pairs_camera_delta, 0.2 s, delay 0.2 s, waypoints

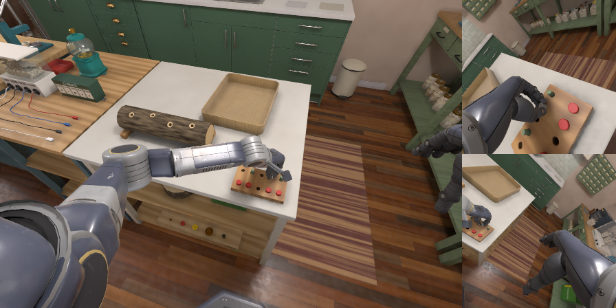R 349 38 366, 0 65 76, 27 -73 62, 96, tips 15 -12 123, 21 106 124, 4 106 125, -13 107 122, -28 104 102. L 147 73 758, 1 64 77, -70 55 -45, 5, tips 15 -36 126, 24 -56 126, 7 -56 126, -10 -41 66, -21 -39 60. Camera 669, 0 -64 -77

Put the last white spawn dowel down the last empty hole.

R: position x=+0 y=+0 z=+0 rotation rx=+0.1 ry=+0.0 rz=+0.0 | L: position x=-1 y=-12 z=-13 grip=-5 thumb thumb_x=+1 thumb_y=-16 thumb_z=-6 index index_x=-1 index_y=+7 index_z=-3 middle middle_x=-1 middle_y=+5 middle_z=-3 ring ring_x=+0 ring_y=+0 ring_z=-5 little little_x=+1 little_y=+0 little_z=-3
